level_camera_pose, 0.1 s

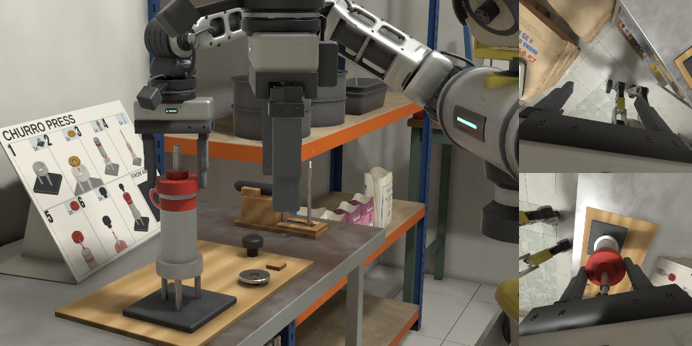R -123 255 1039, 1 100 -1, -100 1 6, 64. L 17 142 585, 0 100 0, -6 0 100, 110. Base. Camera 1275, 0 23 97, 100 0 0
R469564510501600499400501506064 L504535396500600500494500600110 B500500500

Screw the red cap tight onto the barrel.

R469564510501600499400501508077
